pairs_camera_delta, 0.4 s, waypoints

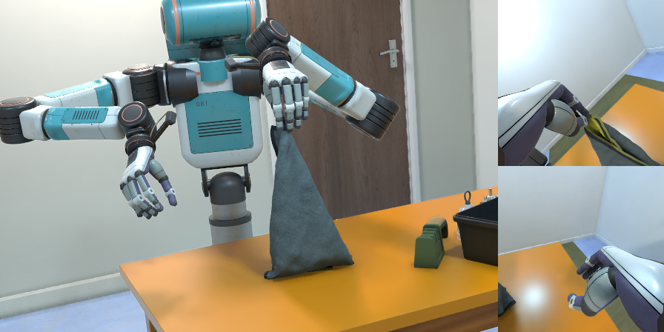R -174 77 1453, 57 82 -9, -45 22 -87, 40, tips 15 20 122, 21 75 123, 4 75 123, -12 76 120, -28 77 107. L 65 -77 1348, 14 99 -8, -13 10 99, 0, tips 15 -43 122, 22 -53 121, 4 -49 124, -12 -48 120, -28 -50 106. Camera 507, -10 -98 -20

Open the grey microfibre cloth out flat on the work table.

R: position x=-2 y=+10 z=-2 rotation rx=-1.4 ry=+3.8 rz=-3.0 grip=+1 thumb thumb_x=+0 thumb_y=+0 thumb_z=+0 index index_x=+0 index_y=+0 index_z=+0 middle middle_x=+0 middle_y=+0 middle_z=+0 ring ring_x=+0 ring_y=+0 ring_z=+0 little little_x=+0 little_y=+0 little_z=+0 | L: position x=-40 y=+11 z=-45 rotation rx=-1.1 ry=-9.5 rz=-2.1 thumb thumb_x=+7 thumb_y=-40 thumb_z=-27 index index_x=-4 index_y=+21 index_z=-11 middle middle_x=+1 middle_y=+13 middle_z=-7 ring ring_x=+0 ring_y=+0 ring_z=+0 little little_x=+0 little_y=-1 little_z=+0
